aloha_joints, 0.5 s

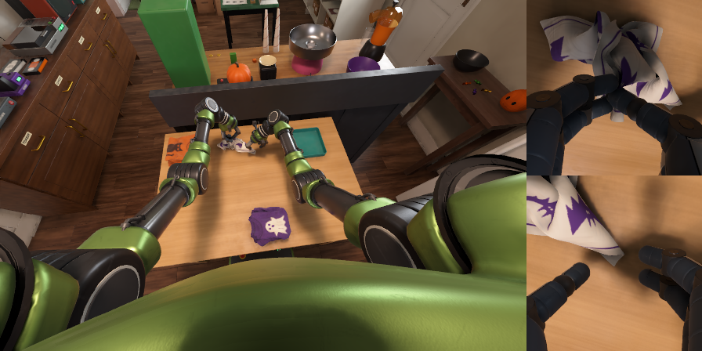R joints -7 29 61 48 -87 73, 662 -50 64, 21 18 -96, 31 -94 -11, 43, tips 0 -31 145, 12 29 146, -12 29 147. L joints -7 41 48 39 -79 102, 708 71 97, 0 0 -100, 15 -99 0, 0, tips 0 4 141, 12 -5 144, -12 -7 144. Torso joints 677. Base. Camera 97 -9 862, 43 -6 -90, -15 -99 0
[-0.129, 0.722, 0.841, 0.682, -1.380, 1.782, 0.00, 0.000, 0.004, 0.141, 0.012, -0.005, 0.144, -0.012, -0.007, 0.144, -0.116, 0.509, 1.066, 0.839, -1.525, 1.270, 0.34, 0.000, -0.031, 0.145, 0.012, 0.029, 0.146, -0.012, 0.029, 0.147, 0.677, 0.000, 0.000, 0.000]

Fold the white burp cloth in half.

[-0.129, 0.722, 0.841, 0.682, -1.380, 1.782, 0.00, 0.000, -0.015, 0.130, 0.012, 0.010, 0.136, -0.012, 0.011, 0.136, -0.136, 0.601, 0.855, 0.777, -1.602, 0.885, 0.36, 0.000, -0.031, 0.145, 0.012, 0.031, 0.146, -0.012, 0.031, 0.147, 0.677, 0.000, 0.000, 0.000]
